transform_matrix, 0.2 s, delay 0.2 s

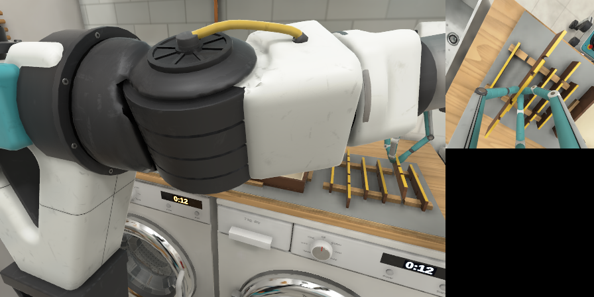R 582 -504 95, 1 0 -100, -4 100 0, 0, tips 0 -7 197, 1 5 198, -5 5 198. Base. Camera -159 -302 427, 84 33 -43, 36 -93 -2
matrix: -0.999 -0.040 0.008 0.582 -0.040 0.999 0.003 -0.504 -0.008 0.002 -1.000 0.095; gripper: 0.000; thumb: 0.000 -0.007 0.197; index: 0.001 0.005 0.198; middle: -0.005 0.005 0.198
base: 0.000 0.000 0.000

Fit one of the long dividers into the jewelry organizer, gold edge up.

matrix: -0.869 -0.495 -0.001 0.568 -0.495 0.869 0.018 -0.380 -0.008 0.017 -1.000 0.110; gripper: 0.079; thumb: 0.000 0.033 0.175; index: -0.046 -0.026 0.160; middle: 0.043 -0.025 0.162
